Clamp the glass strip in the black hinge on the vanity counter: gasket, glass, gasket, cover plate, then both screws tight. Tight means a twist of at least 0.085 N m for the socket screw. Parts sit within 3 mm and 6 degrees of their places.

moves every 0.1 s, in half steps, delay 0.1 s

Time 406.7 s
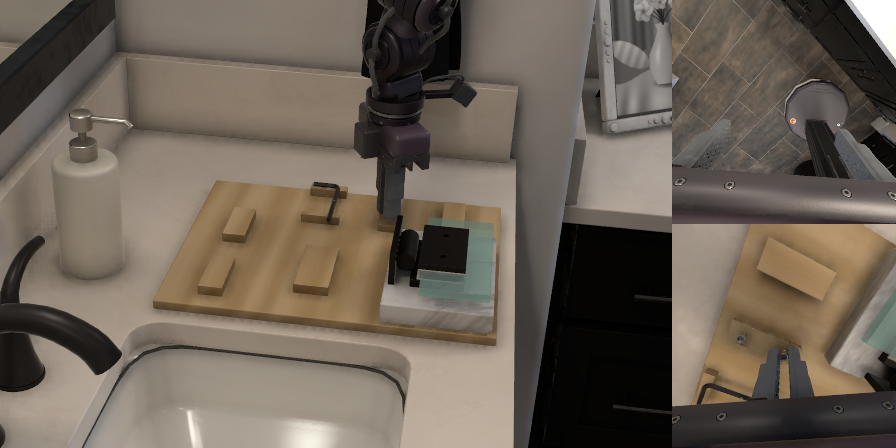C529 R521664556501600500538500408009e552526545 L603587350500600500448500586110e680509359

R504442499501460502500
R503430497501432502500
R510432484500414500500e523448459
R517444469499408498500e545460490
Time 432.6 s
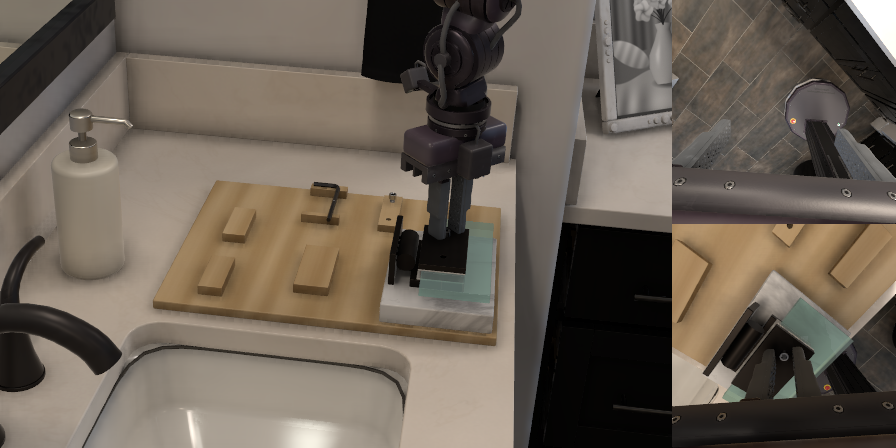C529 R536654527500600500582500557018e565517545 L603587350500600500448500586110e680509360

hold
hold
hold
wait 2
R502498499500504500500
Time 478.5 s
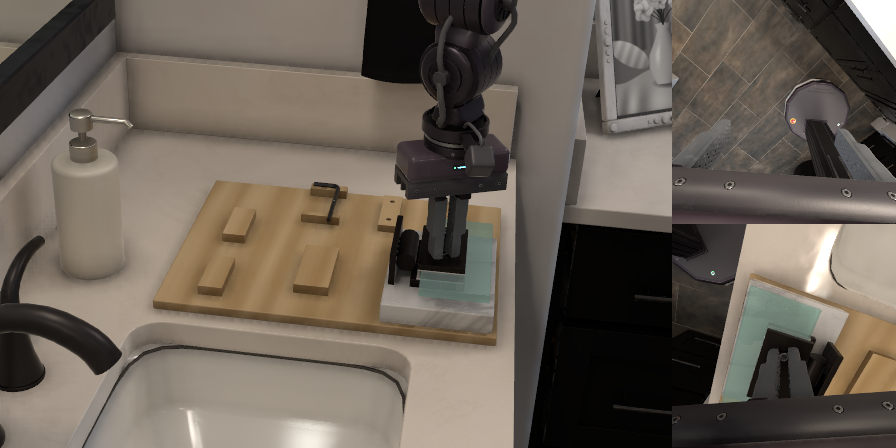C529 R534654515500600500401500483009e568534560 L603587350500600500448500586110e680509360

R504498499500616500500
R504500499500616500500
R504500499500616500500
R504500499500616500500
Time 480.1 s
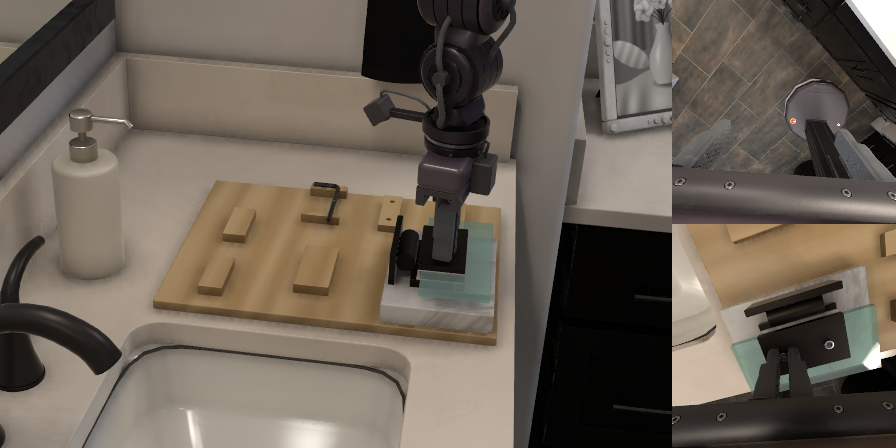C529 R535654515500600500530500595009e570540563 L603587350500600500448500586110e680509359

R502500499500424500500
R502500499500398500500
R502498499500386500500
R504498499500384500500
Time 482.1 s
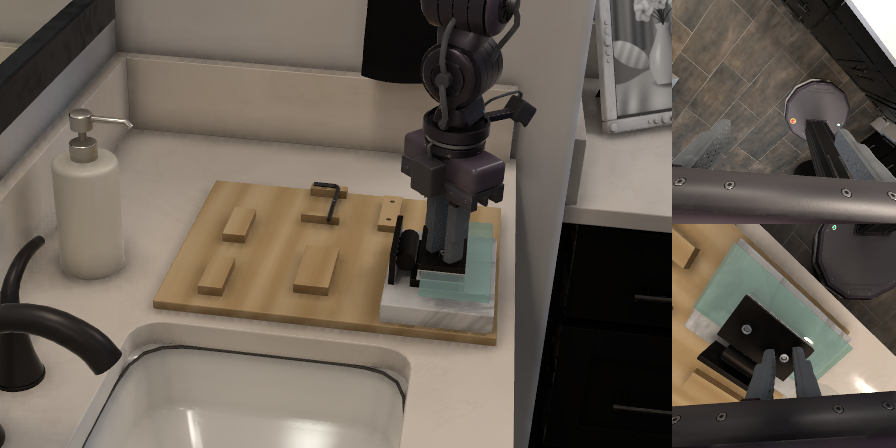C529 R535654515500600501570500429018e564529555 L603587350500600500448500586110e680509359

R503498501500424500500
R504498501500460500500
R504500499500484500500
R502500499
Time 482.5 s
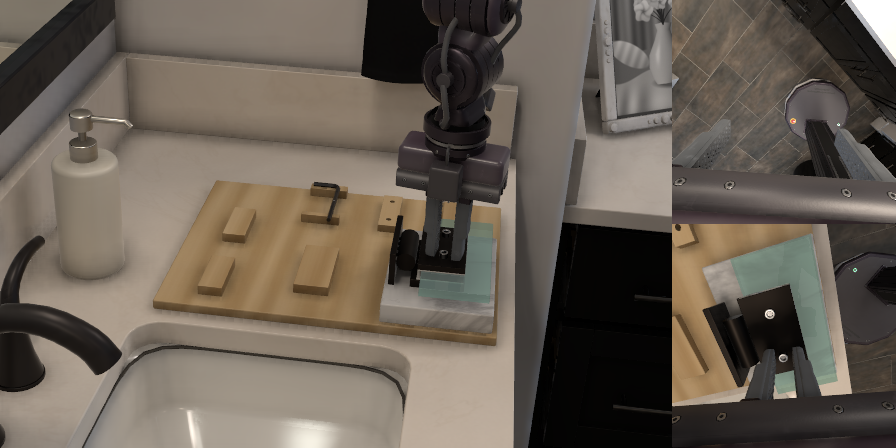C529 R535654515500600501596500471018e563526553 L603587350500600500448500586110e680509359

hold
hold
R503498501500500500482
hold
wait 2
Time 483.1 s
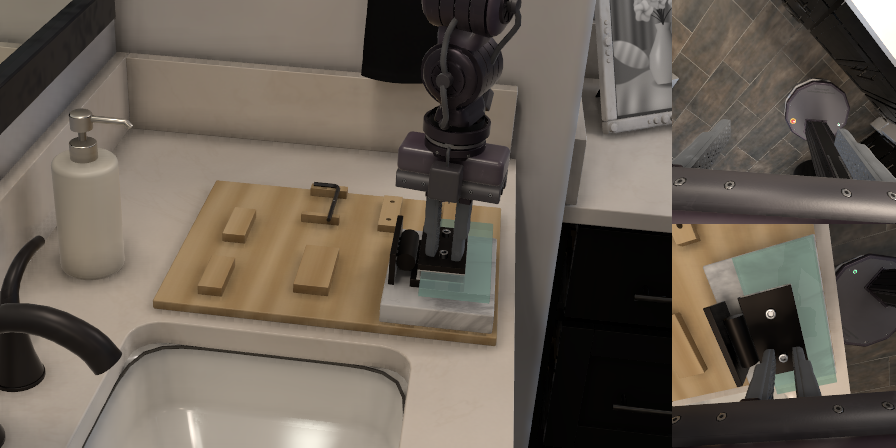C529 R535655515500600501596500471014e563526553 L603587350500600500448500586110e680509359

hold
hold
R504498499500502500500
R504498499500514500500
R504498499498530501500
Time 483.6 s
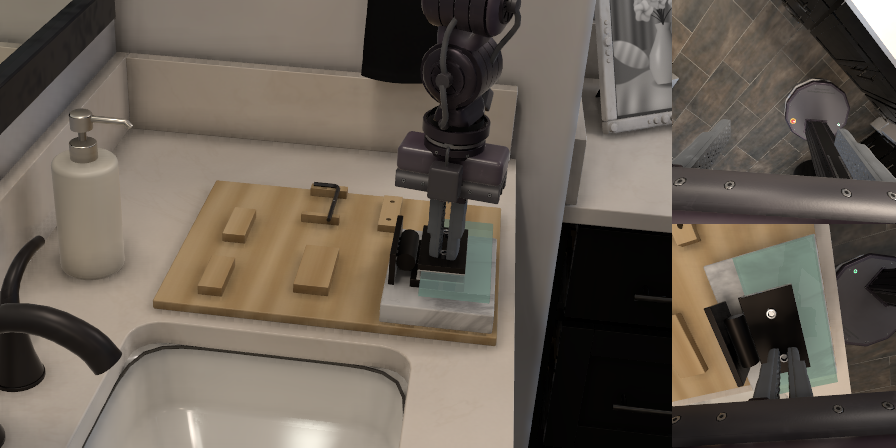C529 R535655515500600501595500470008e563526553 L603587350500600500448500586110e680509359

R504498499498566501500
R504498499500600500500
R502500499500612500500
R502502499500616500500
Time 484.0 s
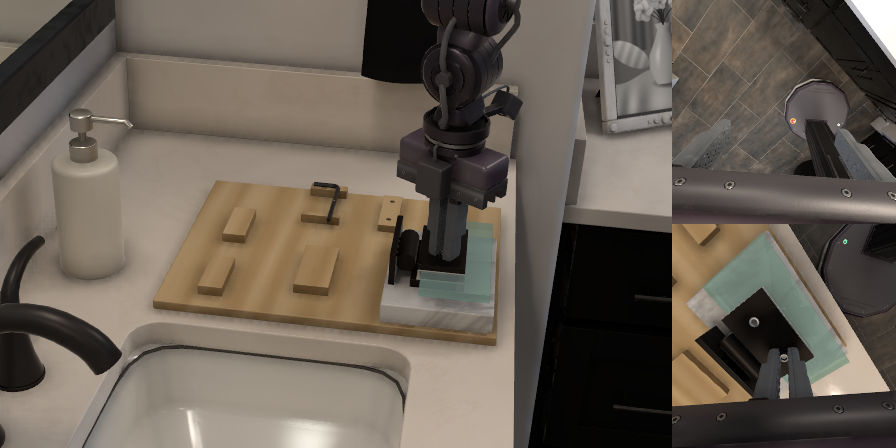C529 R535655515500600500570500429008e564528554 L603587350500600500448500586110e680509359

R502506499500616500500
R503508501500616500500
R503508501500616500500
R503508501500616500500
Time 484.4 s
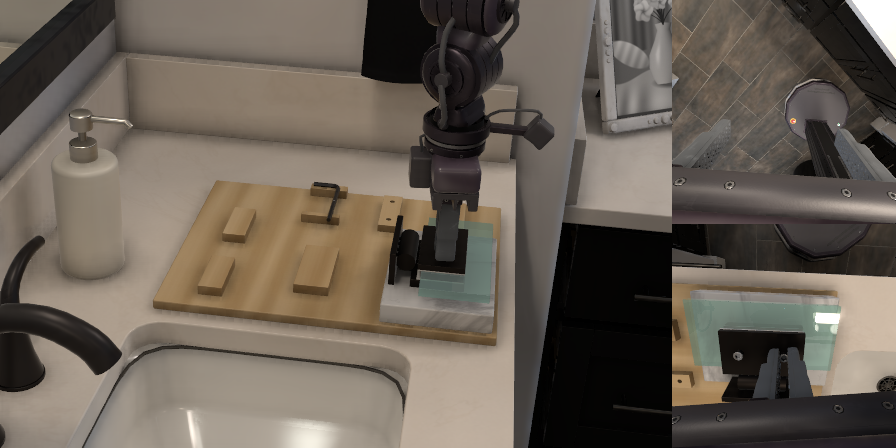C529 R535655515500600500489500401008e566531557 L603587350500600500448500586110e679509359

R503508501500618500500
R503508501500616500500
R503508501500616500500
R503508501499618498500
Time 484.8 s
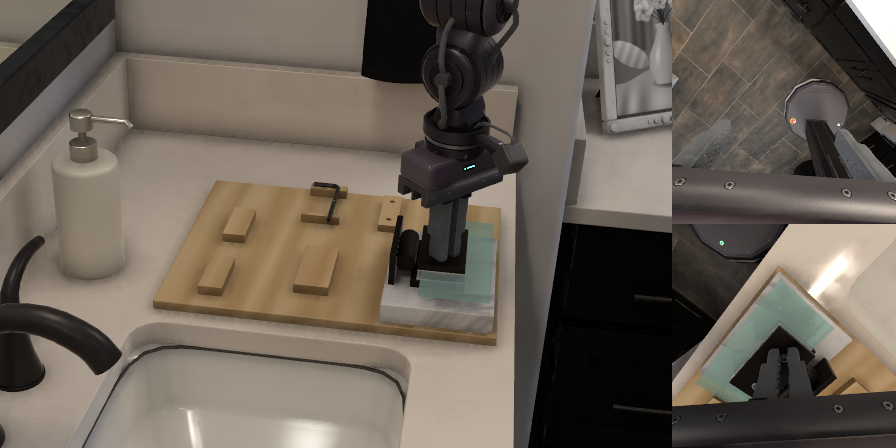C529 R535655515500600500416500447008e567534559 L603587350500600500448500586110e679509359

R503506501499618498500
R503506501500616500500
R504506501500616500500
R504506501500618500500
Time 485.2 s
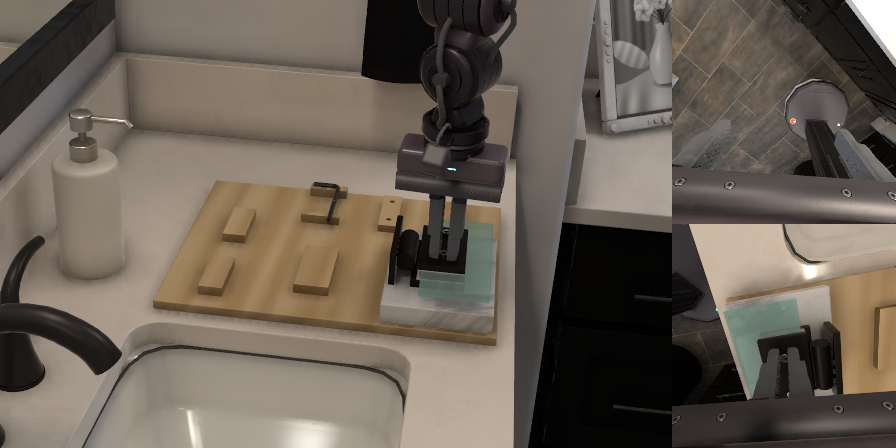C529 R534655515500600500405500532008e568537561 L603587350500600500448500586110e679509359

R504506501498618501500
R504506501498618501500
R502506499499616498500
R502506499499610498500
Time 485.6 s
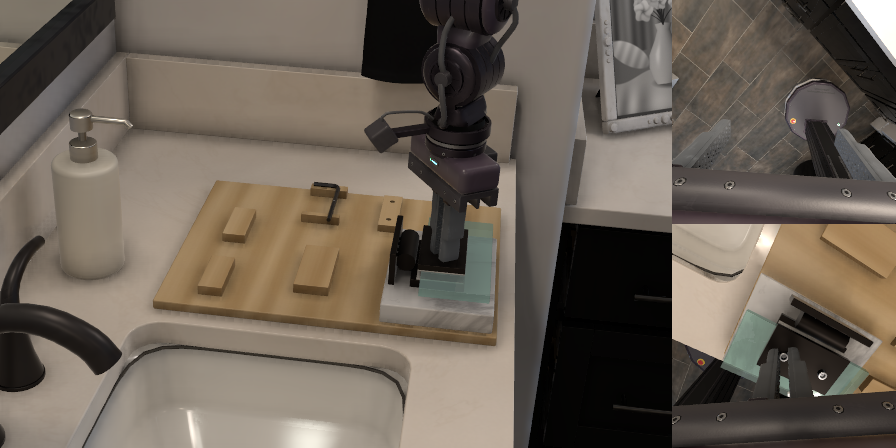C529 R535655515499600500467500594008e569538562 L603587350500600500448500586110e679509359

R503502501500580500500
R503498501500546500500
R503498501500520500500
hold
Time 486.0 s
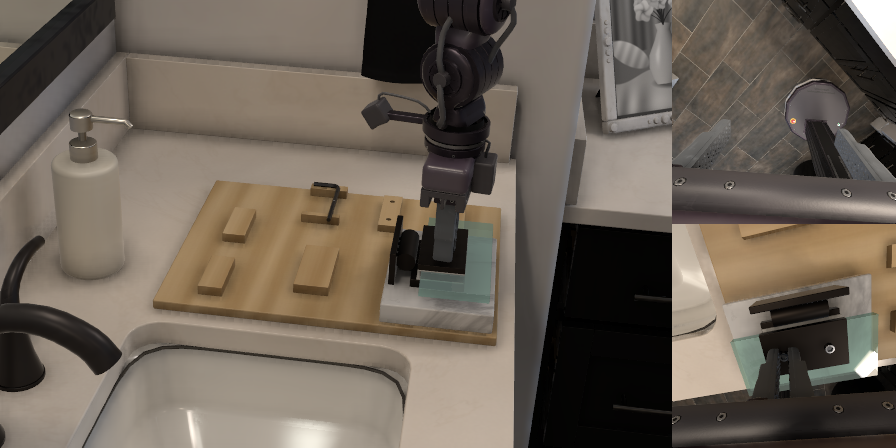C529 R535655515500600500527500596009e570540563 L603587350500600500448500586110e679509359

hold
R503498501500500500510
hold
hold
hold
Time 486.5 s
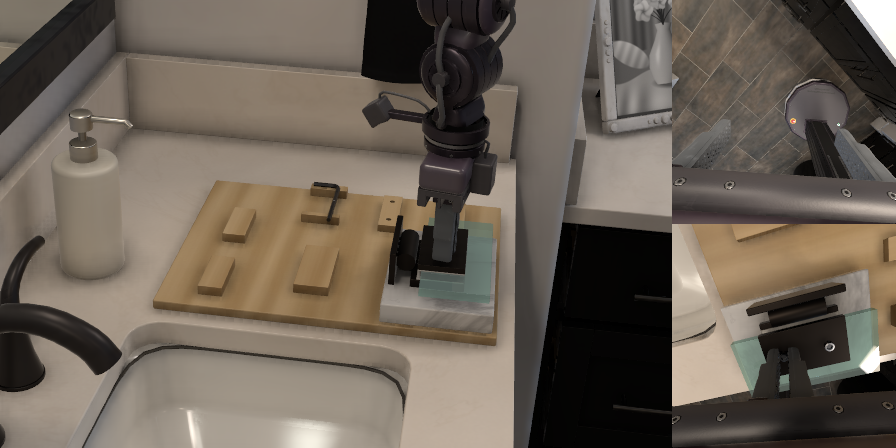C529 R535655515500600500529500596009e570540563 L603587350500600500448500586110e680509359

R504496499
R504490501500490500500
R503484503500476500500
R502488508500450500500
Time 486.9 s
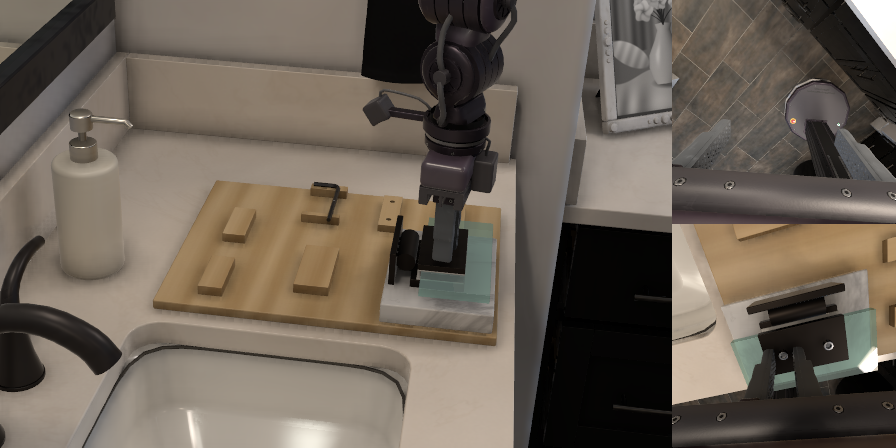C529 R535654516500600500526500596019e570539563 L603587350500600500448500586110e680509359

R504496511501426502500
R504498513498410501500
R502498514498400501500
R503500516500396500500
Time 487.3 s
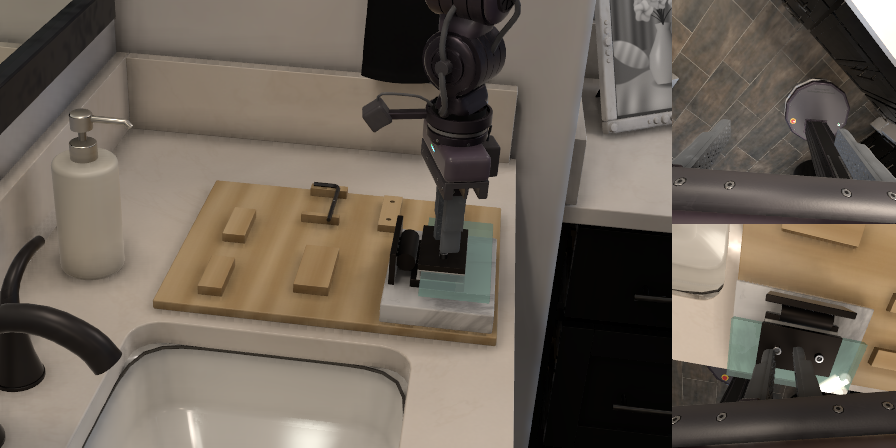C529 R535652518500600500475500597019e572535562 L603587350500600500448500586110e680509359

R505500515502396499500e501492496
R502498514501396502500
R505498515500398500500
R507498515500398500500
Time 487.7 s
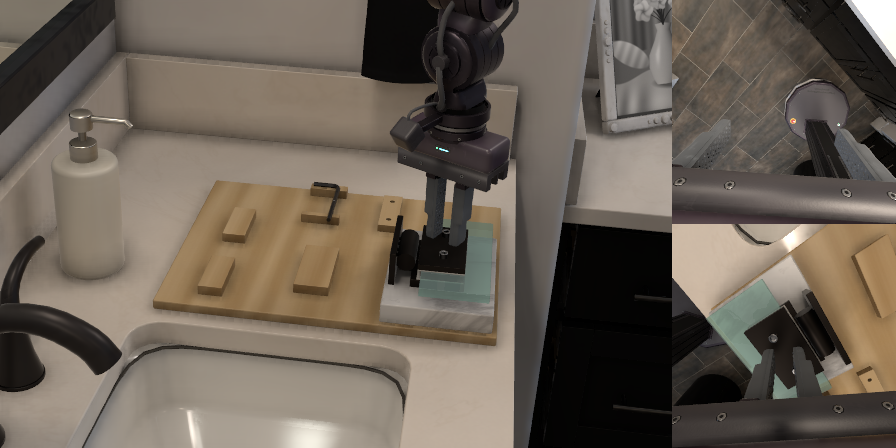C529 R535652521500600500413500549019e573531560 L603587350500600500448500586110e680509359

R505498515500396500500
R505500515500396500500
R502500514500398500500
R504498513500408500500
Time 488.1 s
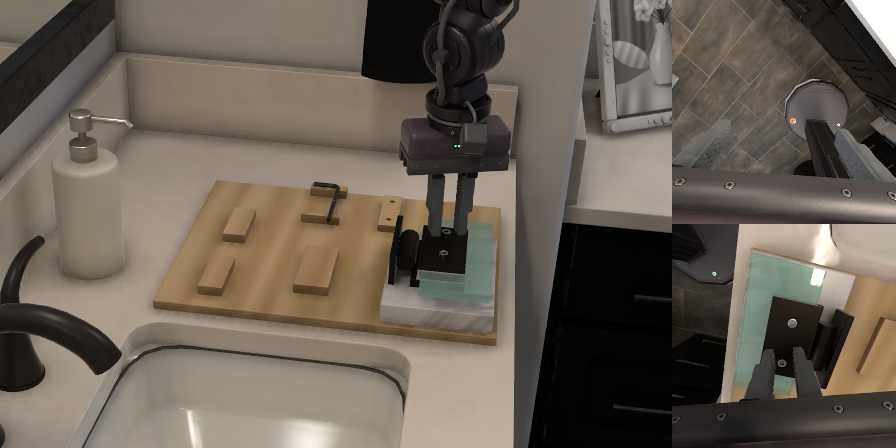C529 R536652524501600500404501472019e573527558 L603587350500600500448500586110e680509359

R504498511498420501500
R504504507498444501500
R504508505501466502500
R501508504501484502500
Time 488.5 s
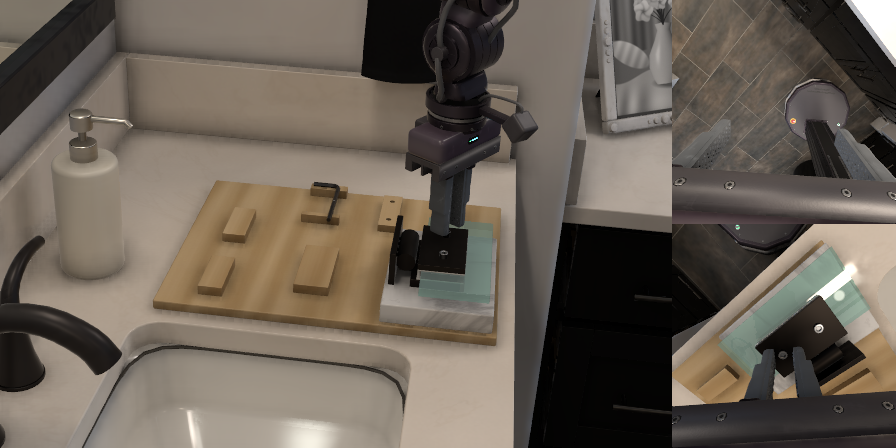C529 R536653527501600500436500423019e573524555 L603587350500600500448500586110e680509359

R503508501
hold
hold
R502498499500500500500
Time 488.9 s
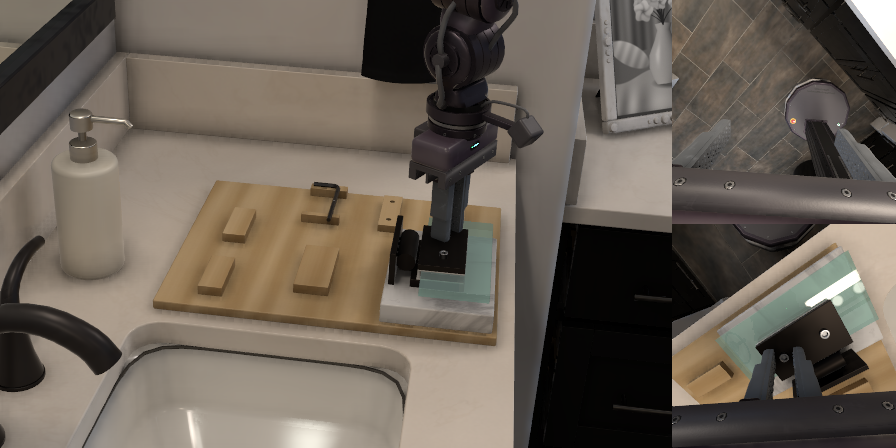C529 R536655527500600500442500419019e572525556 L603587350500600500448500586110e680509359

hold
R503500501500500500481
hold
R502498499
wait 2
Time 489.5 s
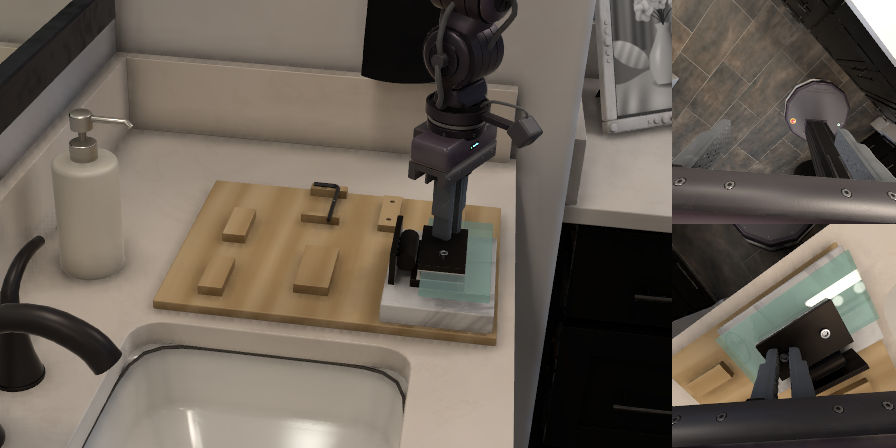C529 R536655527500600500442500419008e572525556 L603587350500600500448500586110e680509359

hold
R502498499500506500500
R502500499500534500500
R502502499500568500500
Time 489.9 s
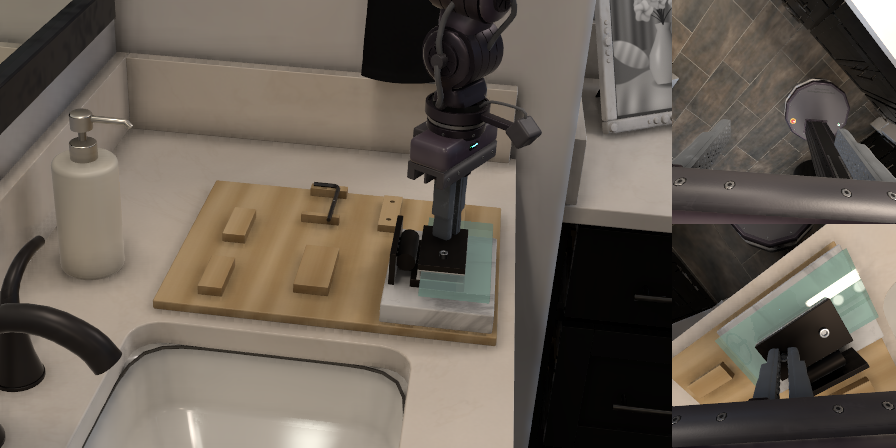C529 R536655527500600500437500422008e572525556 L603587350500600500448500586110e680509359

R502504499500594500500
R502506499500610500500
R503506501500618500500
R501506502500618500500
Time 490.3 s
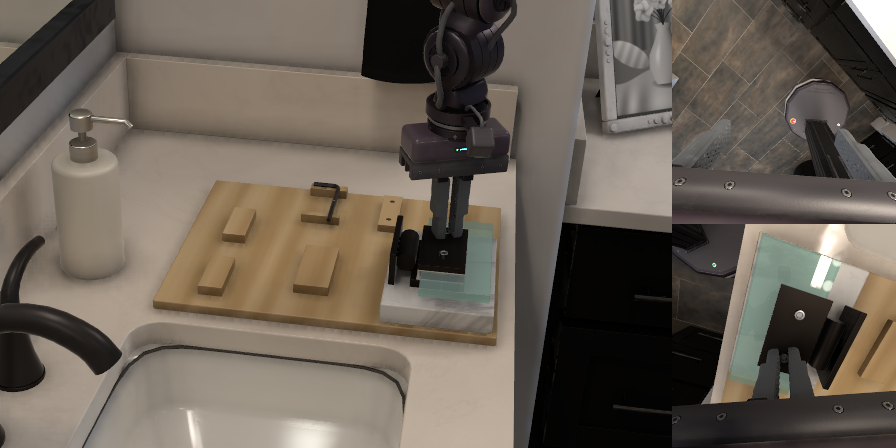C529 R536655527500600500401500485009e573528558 L603587350500600500448500586110e679509359

R501506502500618500500
R503506501500616500500
R503502501500602500500
R502498499500584500500
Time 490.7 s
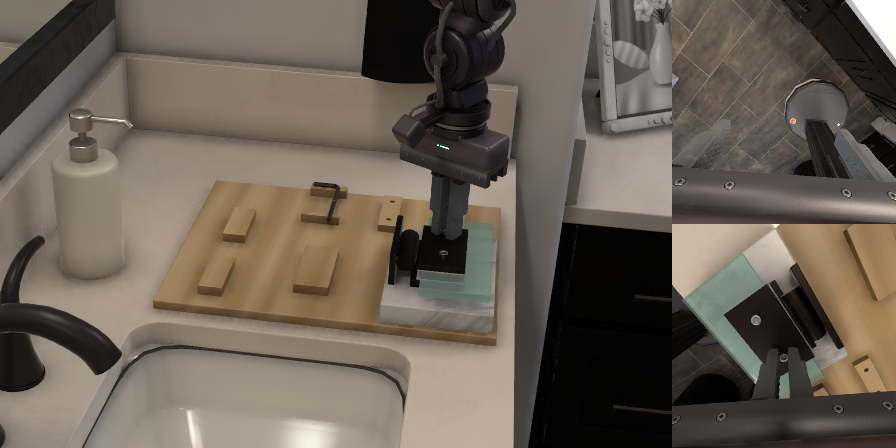C529 R536655527500600500425500566009e575530560 L603587350500600500448500586110e679509359

R500498500500548500500
R502498499500516500500
hold
hold
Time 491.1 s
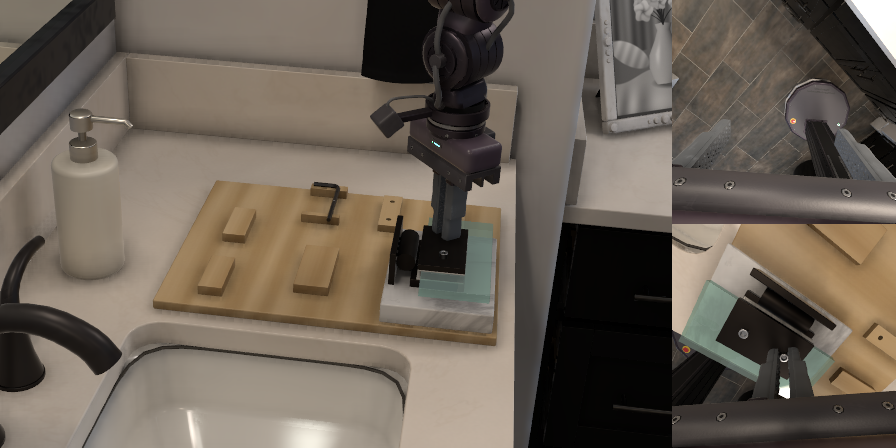C529 R536655527500600500448500586009e576532561 L603587350500600500448500586110e679509360

R503498501498500501510
hold
hold
hold
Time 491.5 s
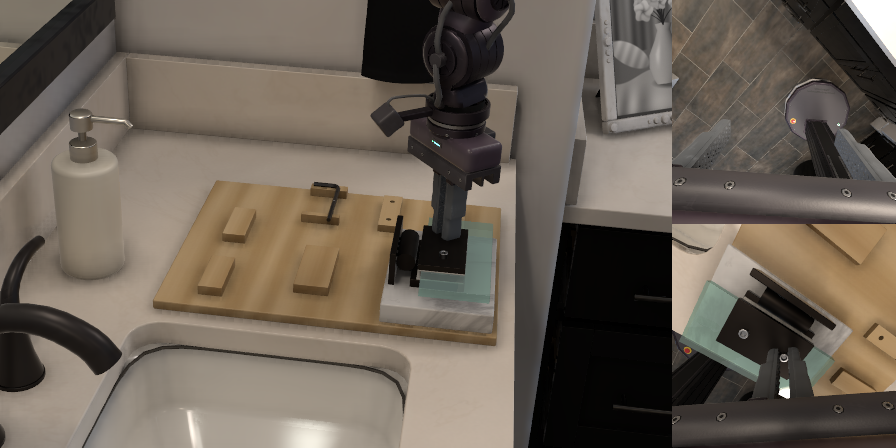C529 R536655527500600499449501586009e576532561 L603587350500600500448500586110e679509360

hold
R502498499
R502496499500498500500
R501490497500490500500
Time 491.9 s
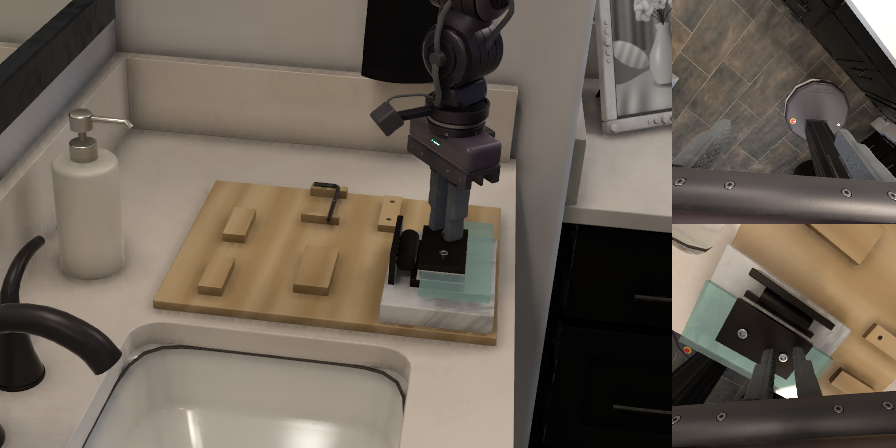C529 R536654527500600499448501586019e576531561 L603587350500600500448500586110e680509359

R503484495500480500500
R503488491501456502500
R501494485501430502500
R500498479500414500500
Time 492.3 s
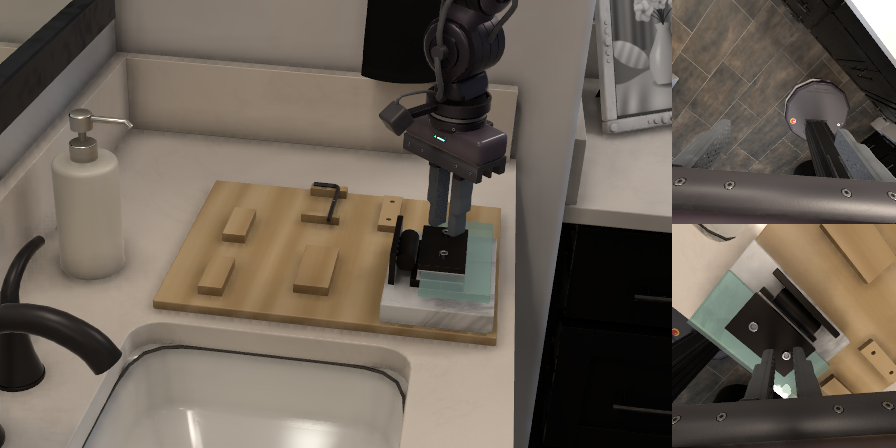C529 R536652526500600500428500569019e577530561 L603587350500600500448500586110e679509359

R499500477500406500500
R500500479500404500500
R500498479500402500500
R501498479500402500500
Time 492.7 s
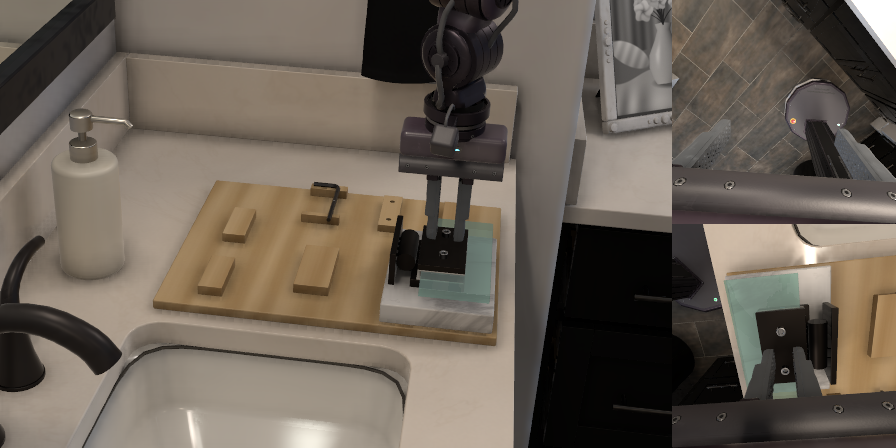C529 R535652521501600500400501504019e573530559 L603587350500600500448500586110e679509359

R501498479500404500500
R501498483501414502500
R500500485501430502500
R501504489500452500500
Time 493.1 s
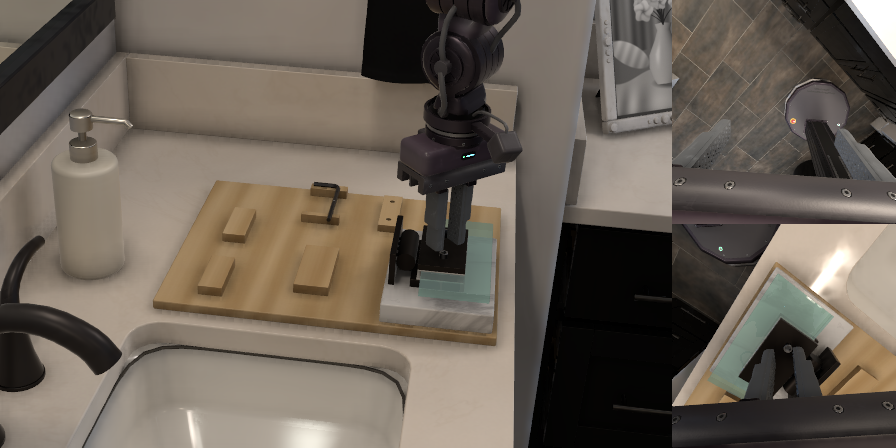C529 R535652517500600500420500440019e569530558 L603587350500600500448500586110e680509359

R503510495500472500500
R501510497500488500500
R502506499
R503502501
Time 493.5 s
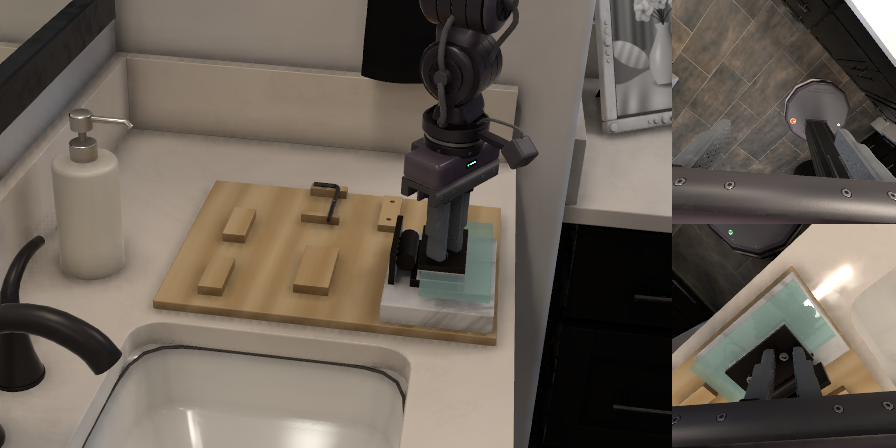C529 R535654515500600500433501425019e566532558 L603587350500600500448500586110e680509359

hold
hold
hold
R502500499500500500481
hold
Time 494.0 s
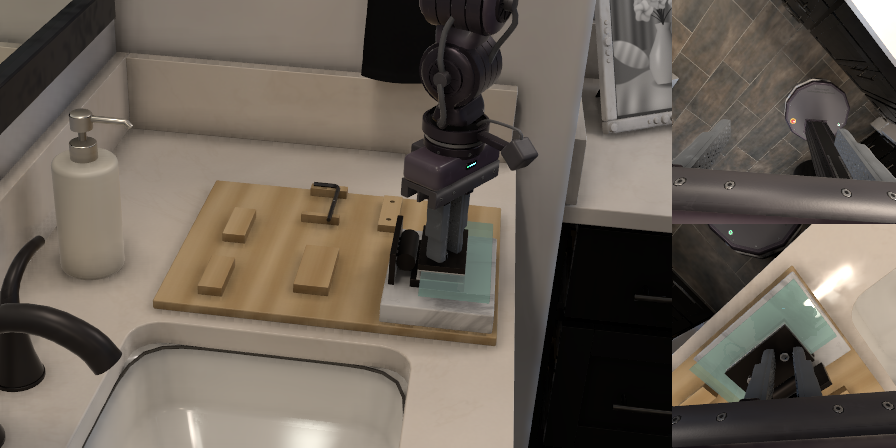C529 R535654515500600500433501426019e566532558 L603587350500600500448500586110e680509359

hold
hold
hold
hold
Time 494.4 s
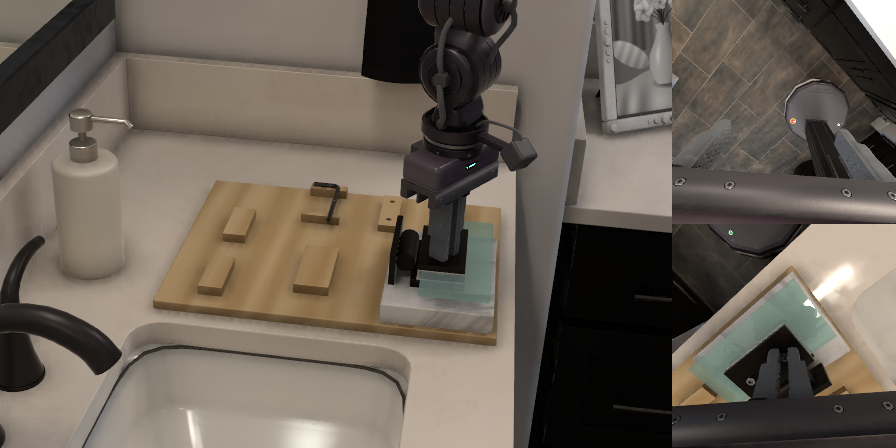C529 R534655515501600500433501426008e566532558 L603587350500600500448500586110e680509359

R503498501500518500500
R503500501500552500500
R503504501500582500500
R503506501501602502500
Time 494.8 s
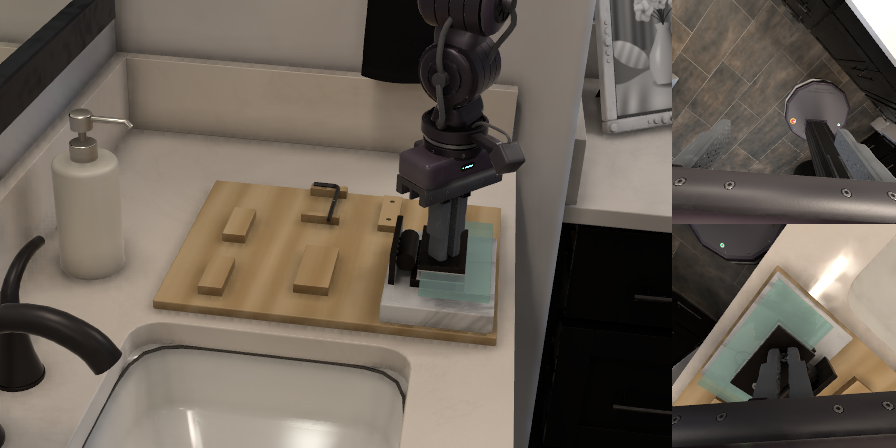C529 R534655515501600500416501446008e566533558 L603587350500600500448500586110e680509359

R502506499500614500500
R503506501500618500500
R502506499500618500500
R503506501500616500500
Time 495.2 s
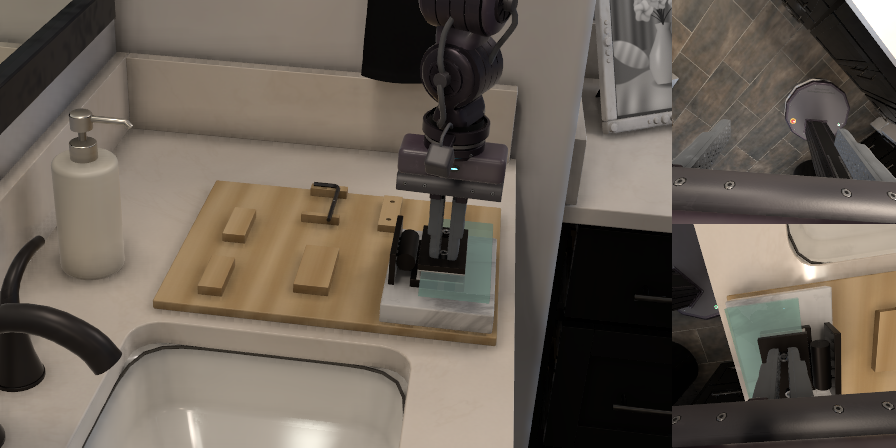C529 R535655515500600500404500529008e567535560 L603587350500600500448500586110e679509359

R502504499498608501500
R500500500498596501500
R500498500500568500500
R500498500500530500500
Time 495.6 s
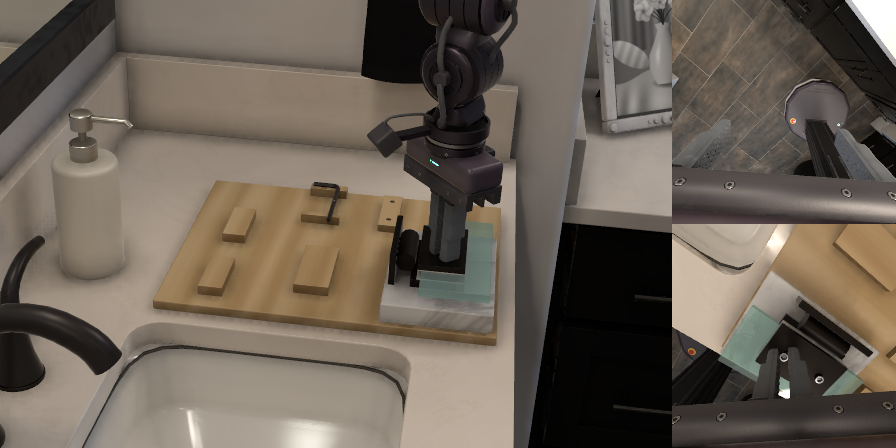C529 R535655515500600500451500587009e569537561 L603587350500600500449500586110e679509359

hold
hold
R501498502500500500536
hold
hold
